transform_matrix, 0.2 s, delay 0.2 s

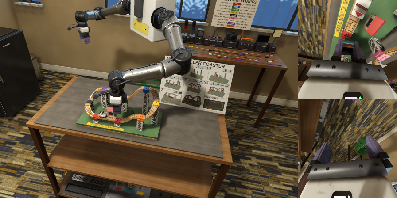R 386 -339 208, 0 0 -100, 0 -100 0, 94. L 512 483 131, 0 -1 -100, -54 -84 0, 27. Base. Camera 851 1216 782, -48 -66 -58, -83 55 6
right matrix: 1.000 0.001 0.000 0.386 0.001 -1.000 -0.002 -0.339 0.000 0.002 -1.000 0.208; gripper: 0.094
left matrix: 0.840 -0.543 0.000 0.512 -0.543 -0.840 -0.005 0.483 0.002 0.004 -1.000 0.131; gripper: 0.027
base: 0.000 0.000 0.000

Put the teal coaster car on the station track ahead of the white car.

right matrix: 1.000 0.001 0.000 0.386 0.001 -1.000 0.000 -0.339 0.000 0.000 -1.000 0.208
left matrix: 0.716 -0.698 0.003 0.538 -0.698 -0.716 -0.005 0.460 0.005 0.001 -1.000 0.102; gripper: 0.000
